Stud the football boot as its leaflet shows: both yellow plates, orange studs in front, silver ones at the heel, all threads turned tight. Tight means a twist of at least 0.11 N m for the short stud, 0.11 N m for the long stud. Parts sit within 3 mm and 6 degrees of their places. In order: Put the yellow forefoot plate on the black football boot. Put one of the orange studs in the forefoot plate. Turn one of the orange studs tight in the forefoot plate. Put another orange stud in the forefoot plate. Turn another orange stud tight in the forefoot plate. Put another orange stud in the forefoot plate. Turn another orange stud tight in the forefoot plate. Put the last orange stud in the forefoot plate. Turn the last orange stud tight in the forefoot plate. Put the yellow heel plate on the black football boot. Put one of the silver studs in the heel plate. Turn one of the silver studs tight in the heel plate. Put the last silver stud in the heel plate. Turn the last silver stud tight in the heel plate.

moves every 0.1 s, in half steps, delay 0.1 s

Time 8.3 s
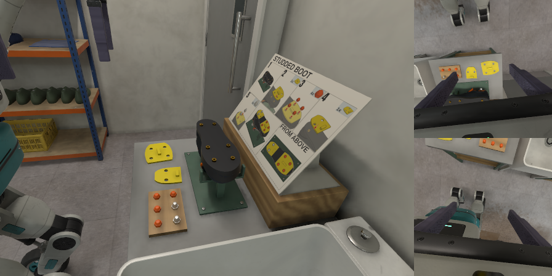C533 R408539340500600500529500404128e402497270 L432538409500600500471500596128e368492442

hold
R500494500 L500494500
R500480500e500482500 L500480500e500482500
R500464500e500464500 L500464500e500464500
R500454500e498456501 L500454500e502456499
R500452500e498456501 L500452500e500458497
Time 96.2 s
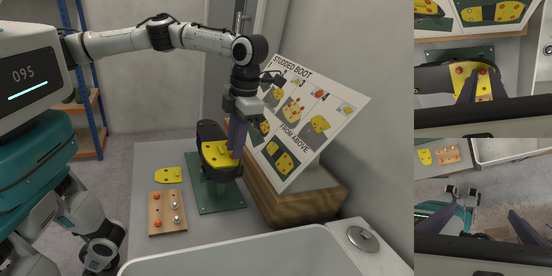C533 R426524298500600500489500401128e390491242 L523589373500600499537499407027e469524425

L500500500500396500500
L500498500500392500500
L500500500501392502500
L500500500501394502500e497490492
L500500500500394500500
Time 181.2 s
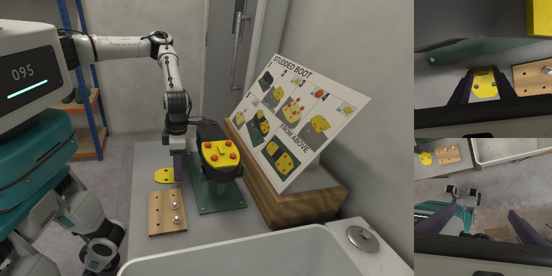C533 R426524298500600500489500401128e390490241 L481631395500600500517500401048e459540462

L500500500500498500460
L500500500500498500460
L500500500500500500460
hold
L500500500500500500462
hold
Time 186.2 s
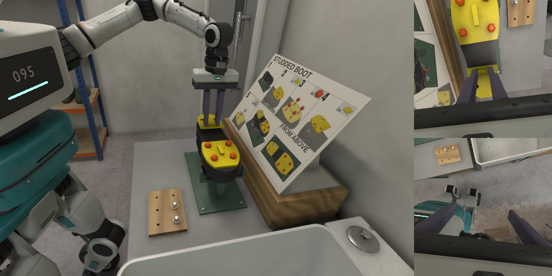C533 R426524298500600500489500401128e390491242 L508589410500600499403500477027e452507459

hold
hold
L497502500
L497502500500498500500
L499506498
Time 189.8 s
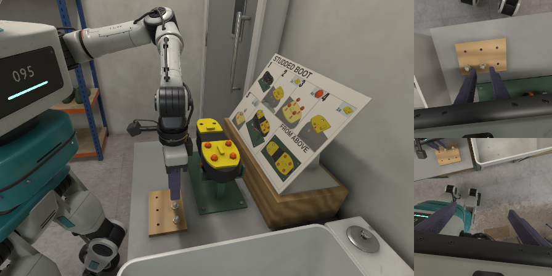C533 R426524298500600500489500401128e390491242 L483616357499600500475499597032e468520425

L501520502
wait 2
L500498500
hold
L500502500
L500516500
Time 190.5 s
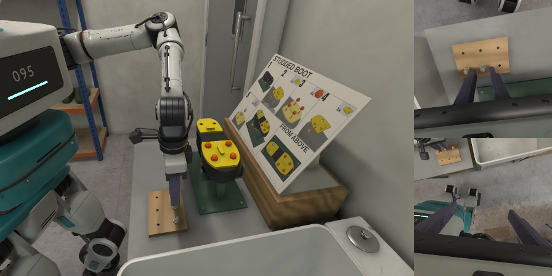C533 R426524298500600500489500401128e390491242 L483620357500600499477501597032e469523425

L503532500
L503532500
L500524500
L498518501
L500514500
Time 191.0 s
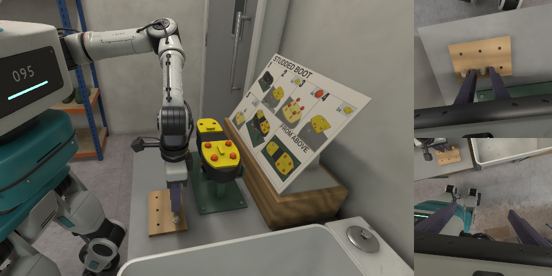C533 R426524298500600500489500401128e390491242 L484627358499600499477500597032e470527424

hold
L500502500
L500500500502500499468
hold
hold
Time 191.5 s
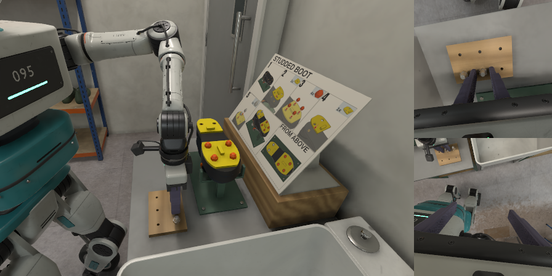C533 R426524298500600500489500401128e390491242 L484629358500600500477500597032e470528423

hold
hold
hold
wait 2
L500480500
L501456502
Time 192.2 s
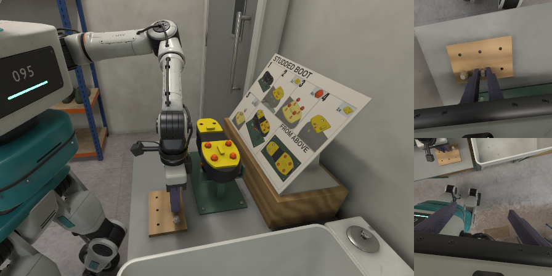C533 R426524298500600500489500401128e390491242 L484629358500600500477500597017e470528423

L502428506500498500500e490458517
L503406510500494500500e485446523
L508390519501484502500e480444531
L512386531501472502500e475444537
L519392548501456502500e471446545
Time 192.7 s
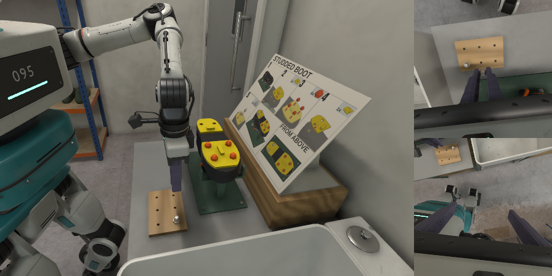C533 R426524298500600500489500401128e390491242 L485607360500600500471500596017e466516429

L525400563501444502500e468452552
L533414577500428500500e465460557
L538430588500416500500e463468558
L542448600501412502500e465478557
L547464607501412502500e468488555
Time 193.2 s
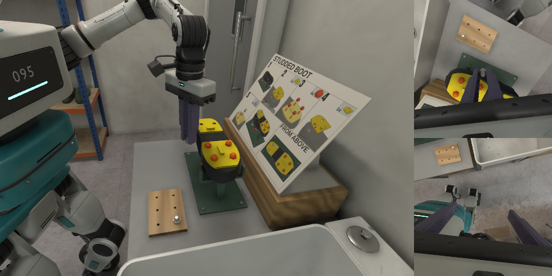C533 R426524298500600500489500401128e390491242 L493581379500600499422501562017e457504445

L548482611500420500500e473498551
L548496611502432499500e476506549
L547510607502448499500e483514542
L544520599503464500500
L532528576503478500500
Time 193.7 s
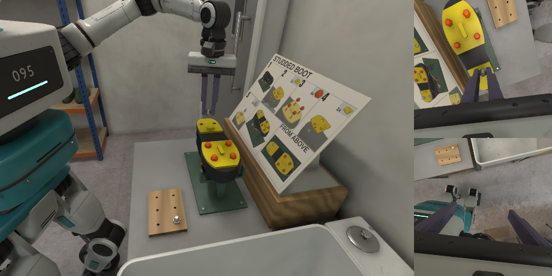C533 R426524298500600500489500401128e390491242 L506577409500600499400500497017e450504459

L519530548502490499500e500532524
L509518523502496499500e502526516
hold
L502500499
hold
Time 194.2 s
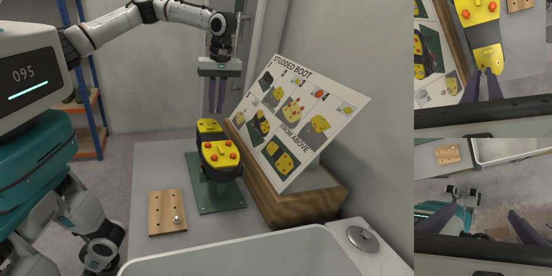C533 R426524298500600500489500401128e390491242 L511583421500600500401500485017e450510464

L500502500
L500516497500494500500
L501532494500488500500
L502534496
L502526499499496498500
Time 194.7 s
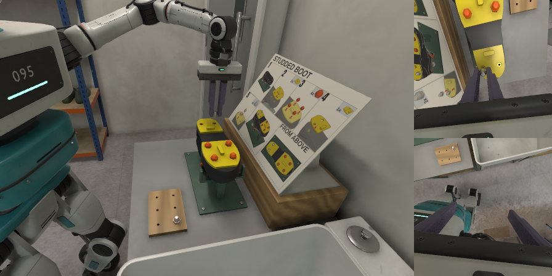C533 R426524298500600500489500401128e390491242 L511586420500600500402500481017e451511464

L500518500
L498514501
L500508500
hold
hold
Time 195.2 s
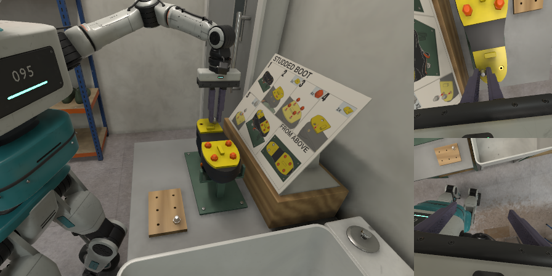C533 R426524298500600500489500401128e390491242 L511591420500600500402500479017e451513465

L500504500500548500500
L500504500500596500500e502508503
L500504500500610500500
L502504499500610500500
L502504499500612500500e504514502
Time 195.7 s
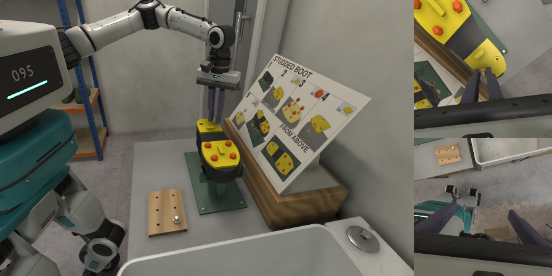C533 R426524298500600500489500401128e390491242 L511591420500600500410500544017e451515465

L502504499500612500500
L502504499500612500500e501508502
L502504499500612500500
L502504499500612500500
L502504499500612500500e501512504
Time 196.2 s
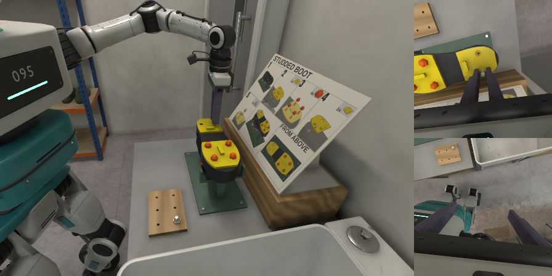C533 R426524298500600500489500401128e390491242 L511591420500600500495500600017e452518466

L502504499499610498500
L502504499499610498500e503506500
L502504499500612500500
L502504499500612500500
L502504499499612498500e502512503
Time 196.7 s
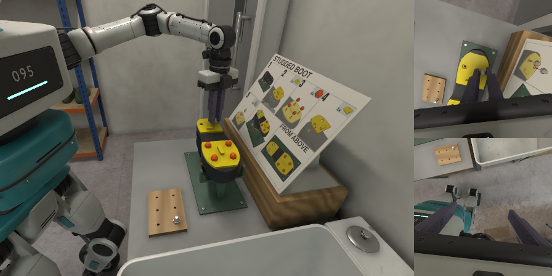C533 R426524298500600500489500401128e390491242 L511591420500600500585500553017e452520467

L502504499499612498500
L500504497500612500500e500508503
L500504497500612500500
L500504497500612500500e500508503
L500504497500612500500
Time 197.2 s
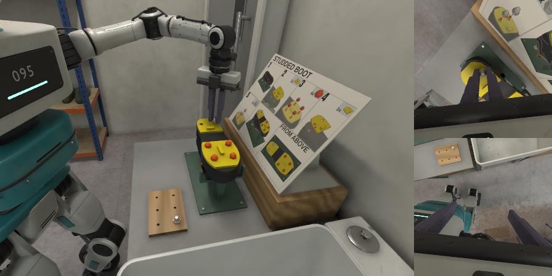C533 R426524298500600500489500401128e390491242 L511591420500600500588500452017e453523467

L500504497500612500500e500508503
L500504497498612501500
L500504497498612501500e500504500
L499504498500604500510
L499504498500564500500
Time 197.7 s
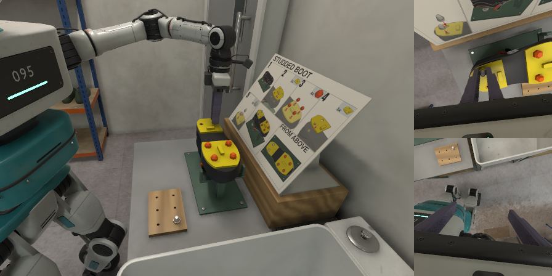C533 R426524298500600500489500401128e390491242 L511591420500600500501500400017e453525468

L500504500498522501500
L502502499
L500498500
L500488500500488500500
L500478500500470500500
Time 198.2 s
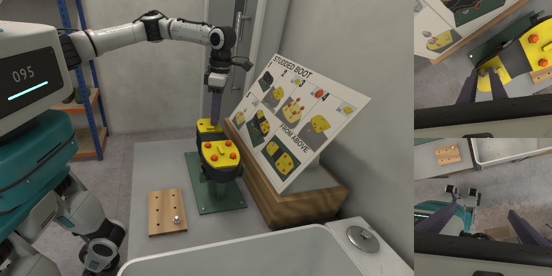C533 R426524298500600500489500401128e390491242 L511591420499600500484500401027e453526468

L500484500500436500500e497486500
L500494500500406500500e497488500
L500500500500394500500
L500500500500392500500
L500500500500392500500e499490498
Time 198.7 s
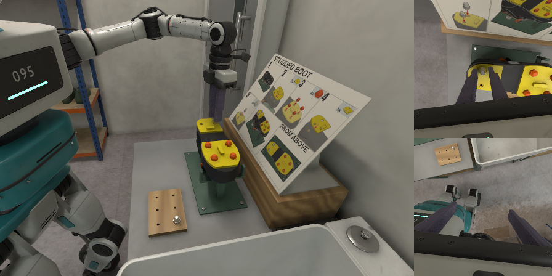C533 R426524298500600500489500401128e390491242 L511588420500600499557500418027e452523467

L500500500501394502500
L500500500501394502500
L500502500500392500500e499490498
L500500500500392500500
L499498498500392500500
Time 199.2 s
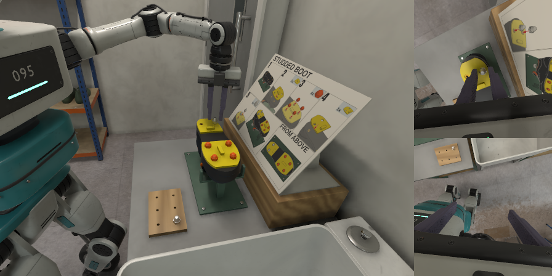C533 R426524298500600500489500401128e390491242 L511588420500600500600500507027e452521467

L500500500500392500500e498488497
L500500500500392500500
L500500500500392500500
L500502500498392501500e501488494
L500500500498392501500
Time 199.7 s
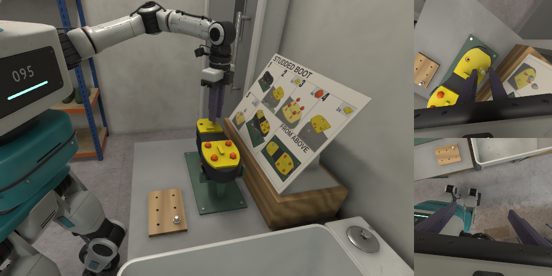C533 R426524298500600500489500401128e390491242 L511588420500600500544500590027e452519467

L500498500500392500500
L498500501501392502500
L500500500501394502500e498486494
L500500500500394500500
L500500500500392500500
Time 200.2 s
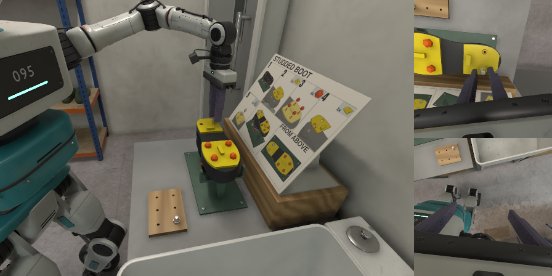C533 R426524298500600500489500401128e390491242 L511588420500600500445500584027e451516465

L500500500500392500500e498488497
L502500499500392500500
L500500500500392500500e497486495
L500502500500398500500
L500510500500426500500
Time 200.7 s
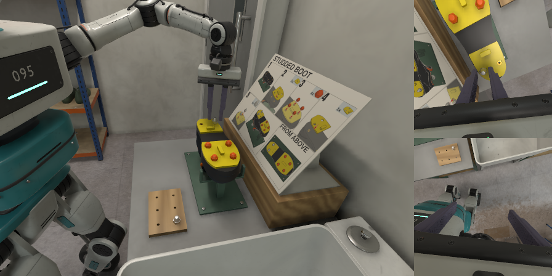C533 R426524298500600500489500401128e390491242 L511588420500600500400500495027e451512464

L500518500500456500473
L500514500500480500500
hold
hold
hold
hold
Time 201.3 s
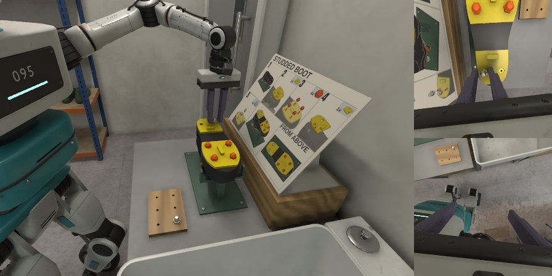C533 R426524298500600500489500401128e390491242 L511591420500600500406500466027e451512464

hold
hold
hold
hold
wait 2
L500500500500548500500e498500501
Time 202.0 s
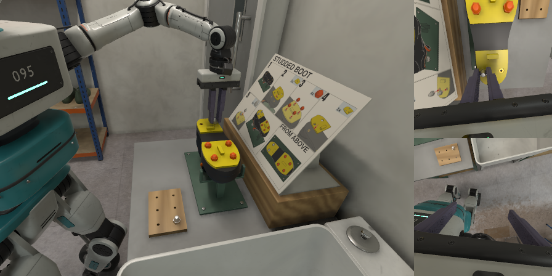C533 R426524298500600500489500401128e390491242 L511591420500600500406500467017e451512464

L500500500499596498500
L500500500499610498500
L500500500500612500500e502510503
L501500502500614500500
L503500500500612500500
